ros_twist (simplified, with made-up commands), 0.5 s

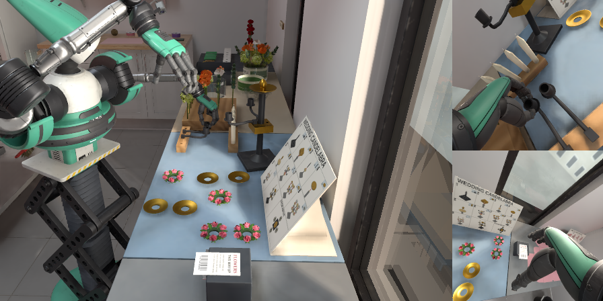R 451 -40 469, -1 0 -100, 100 0 -1, 96, tips 15 -12 123, 21 106 124, 4 106 125, -13 107 122, -28 104 102. L 222 549 85, -11 -3 -99, -97 -21 12, 19, tips 15 -30 124, 24 -64 125, 6 -63 125, -10 -40 59, -21 -40 54. Base. Camera 955 -794 743, -38 80 -46, 90 43 1

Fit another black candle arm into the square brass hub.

right_twist: {linear: {x: 0.000, y: 0.000, z: 0.000}, angular: {x: 0.00, y: 0.00, z: 0.00}}
right_gripper: {position: 0.096}
right_thumb: {thumb_x: 0.000, thumb_y: 0.000, thumb_z: 0.000}
right_index: {index_x: 0.000, index_y: 0.000, index_z: 0.000}
right_middle: {middle_x: 0.000, middle_y: 0.000, middle_z: 0.000}
right_ring: {ring_x: 0.000, ring_y: 0.000, ring_z: 0.000}
right_little: {little_x: 0.000, little_y: 0.000, little_z: 0.000}
left_twist: {linear: {x: 0.001, y: 0.000, z: 0.028}, angular: {x: 0.00, y: 0.00, z: -0.01}}
left_gripper: {position: 0.004}
left_thumb: {thumb_x: -0.002, thumb_y: 0.010, thumb_z: 0.004}
left_index: {index_x: 0.001, index_y: -0.005, index_z: 0.001}
left_middle: {middle_x: 0.001, middle_y: -0.004, middle_z: 0.002}
left_ring: {ring_x: -0.001, ring_y: -0.005, ring_z: -0.005}
left_little: {little_x: -0.001, little_y: -0.001, little_z: -0.003}
cmd_vel: {linear: {x: 0.000, y: 0.000}, angular: {z: 0.000}}
